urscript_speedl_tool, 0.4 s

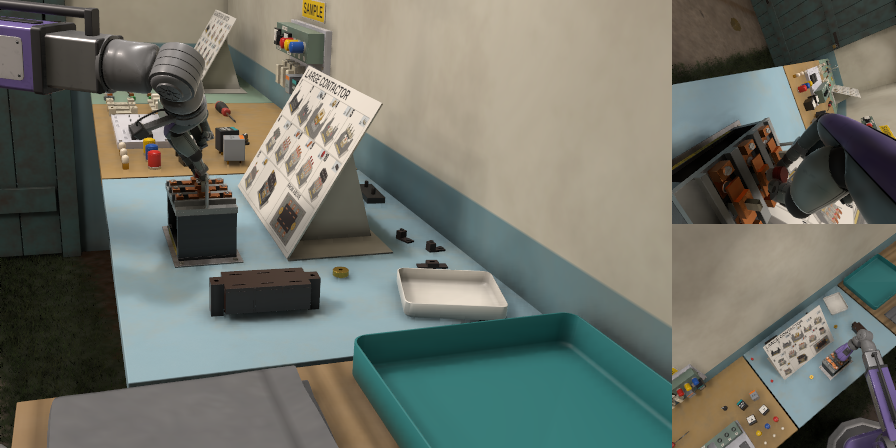R -211 348 1204, 38 90 23, -51 -1 86, 0, tips 15 36 122, 16 62 122, 7 32 70, -8 28 65, -17 31 56. Base. Camera 479, 2 34 94, 100 -5 0

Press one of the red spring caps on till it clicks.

speedl(in_tool([0.001, 0.000, 0.002, 0.00, 0.00, 0.00]), a=5)
rq_move(255)
set_thumb([0.002, 0.010, -0.006])
set_index([0.002, -0.010, -0.004])
set_middle([0.000, 0.000, 0.000])
set_ring([0.000, 0.000, 0.000])
set_little([0.000, 0.000, 0.000])
set_base([0.000, 0.000, 0.000])
